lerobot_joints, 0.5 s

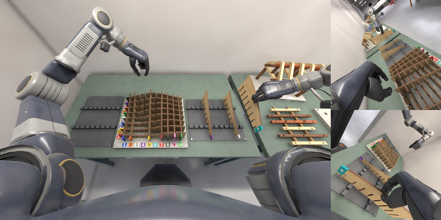R joints 76 87 -91 54 130 -91 -118, 456 -479 207, 25 5 -97, 0 100 5, 1, tips 15 38 124, 23 54 125, 7 54 126, -10 42 56, -22 41 51. L joints 30 86 -67 59 108 -91 -57, 558 116 294, -5 0 -100, -1 100 0, 10, tips 15 -29 124, 15 -64 126, 7 -43 74, -10 -40 66, -22 -39 60. Torso joints 673. Base. Head 0 57. Camera 104 -2 664, 54 0 -84, 0 -100 0
{"right_j1.pos": 76.3, "right_j2.pos": 86.9, "right_j3.pos": -91.3, "right_j4.pos": 53.9, "right_j5.pos": 130.2, "right_j6.pos": -91.2, "right_j7.pos": -117.6, "right_grip.pos": 1, "right_thumb_x.pos": 15.1, "right_thumb_y.pos": 38.4, "right_thumb_z.pos": 123.8, "right_index_x.pos": 22.9, "right_index_y.pos": 54.3, "right_index_z.pos": 125.1, "right_middle_x.pos": 6.6, "right_middle_y.pos": 53.9, "right_middle_z.pos": 125.5, "right_ring_x.pos": -10.1, "right_ring_y.pos": 42.1, "right_ring_z.pos": 56.1, "right_little_x.pos": -21.8, "right_little_y.pos": 41.3, "right_little_z.pos": 51.1, "left_j1.pos": 29.6, "left_j2.pos": 86.0, "left_j3.pos": -67.2, "left_j4.pos": 58.6, "left_j5.pos": 108.1, "left_j6.pos": -90.7, "left_j7.pos": -57.4, "left_grip.pos": 10, "left_thumb_x.pos": 14.6, "left_thumb_y.pos": -29.1, "left_thumb_z.pos": 124.4, "left_index_x.pos": 15.3, "left_index_y.pos": -64.3, "left_index_z.pos": 125.7, "left_middle_x.pos": 6.6, "left_middle_y.pos": -43.2, "left_middle_z.pos": 73.8, "left_ring_x.pos": -10.0, "left_ring_y.pos": -40.2, "left_ring_z.pos": 65.8, "left_little_x.pos": -21.6, "left_little_y.pos": -39.4, "left_little_z.pos": 59.7, "t1.pos": 672.5, "forward.pos": 0.0, "left.pos": 0.0, "turn_left.pos": 0.0, "pan.pos": 0.1, "tilt.pos": 57.3}

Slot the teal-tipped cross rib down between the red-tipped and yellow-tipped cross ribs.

{"right_j1.pos": 79.8, "right_j2.pos": 92.2, "right_j3.pos": -88.6, "right_j4.pos": 74.7, "right_j5.pos": 133.2, "right_j6.pos": -83.3, "right_j7.pos": -101.5, "right_grip.pos": 0, "right_thumb_x.pos": 17.2, "right_thumb_y.pos": 57.3, "right_thumb_z.pos": 116.2, "right_index_x.pos": 21.3, "right_index_y.pos": 45.8, "right_index_z.pos": 121.7, "right_middle_x.pos": 5.6, "right_middle_y.pos": 44.0, "right_middle_z.pos": 120.5, "right_ring_x.pos": -10.7, "right_ring_y.pos": 42.6, "right_ring_z.pos": 55.7, "right_little_x.pos": -21.6, "right_little_y.pos": 41.6, "right_little_z.pos": 50.7, "left_j1.pos": 29.4, "left_j2.pos": 86.5, "left_j3.pos": -67.0, "left_j4.pos": 58.4, "left_j5.pos": 108.3, "left_j6.pos": -91.1, "left_j7.pos": -57.2, "left_grip.pos": 10, "left_thumb_x.pos": 14.9, "left_thumb_y.pos": -28.8, "left_thumb_z.pos": 124.4, "left_index_x.pos": 15.2, "left_index_y.pos": -64.6, "left_index_z.pos": 125.7, "left_middle_x.pos": 6.6, "left_middle_y.pos": -43.1, "left_middle_z.pos": 73.8, "left_ring_x.pos": -10.0, "left_ring_y.pos": -40.1, "left_ring_z.pos": 65.4, "left_little_x.pos": -20.9, "left_little_y.pos": -39.5, "left_little_z.pos": 59.0, "t1.pos": 668.2, "forward.pos": 0.2, "left.pos": -0.1, "turn_left.pos": 0.0, "pan.pos": 0.1, "tilt.pos": 57.3}
